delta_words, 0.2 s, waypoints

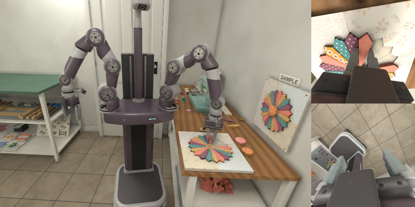R -473 448 854, 0 100 0, -90 0 43, 94. L 340 539 801, 0 100 0, 94 0 -35, 25. Base. Camera 576, 1 38 92, 100 -3 0

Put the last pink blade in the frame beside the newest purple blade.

R right 0 tipaway 0 L down 1 open 15 B500500500
